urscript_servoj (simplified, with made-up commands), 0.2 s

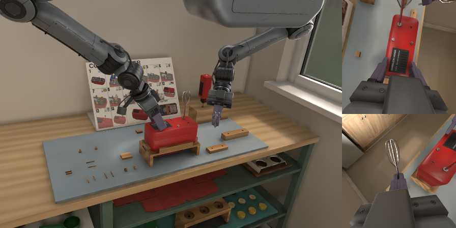R joints 45 40 -95 97 -59 11 -4, 182 -96 154, -58 47 -66, 63 78 0, 4. L joints 56 55 -119 120 -18 -23 40, 228 122 164, 2 -50 -87, -100 -5 0, 60. Torso joints 779. Base. Camera -599 491 642, 80 -41 -44, -42 -91 7
right: servoj([0.7785, 0.7053, -1.6660, 1.6973, -1.0265, 0.1986, -0.0625])
right: rq_move(245)
left: servoj([0.9708, 0.9582, -2.0710, 2.1023, -0.3079, -0.3957, 0.6972])
left: rq_move(93)
set_torso([0.779])
set_base([0.000, 0.000, 0.0000])

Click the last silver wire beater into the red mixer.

right: servoj([0.6159, 0.8355, -1.5504, 1.7413, -0.8237, 0.3009, 0.0500])
right: rq_move(254)
left: servoj([0.9669, 0.9537, -2.0711, 2.0966, -0.3023, -0.3938, 0.6941])
set_base([0.000, 0.000, -0.0001])
